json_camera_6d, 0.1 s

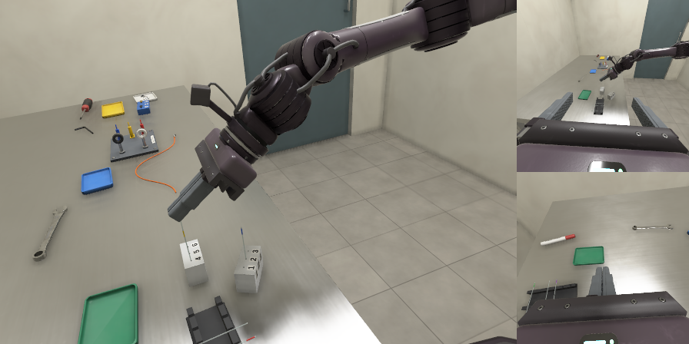R -114 54 489, -69 72 12, -32 -44 84, 0. L 88 54 40, -43 -18 88, 90 -20 40, 110. Camera 397, -9 -87 -49
{"right": {"position": [-0.114, 0.054, 0.489], "rotation": [-0.653, -0.538, -0.533, -0.318, -0.444, 0.838], "gripper": 0.000}, "left": {"position": [0.088, 0.054, 0.040], "rotation": [-0.106, -0.964, -0.243, 0.896, -0.199, 0.397], "gripper": 0.110}}

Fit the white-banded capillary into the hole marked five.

{"right": {"position": [-0.113, 0.056, 0.490], "rotation": [-0.653, -0.538, -0.533, -0.318, -0.445, 0.838], "gripper": 0.002}, "left": {"position": [0.088, 0.054, 0.040], "rotation": [-0.105, -0.964, -0.243, 0.896, -0.198, 0.398], "gripper": 0.110}}
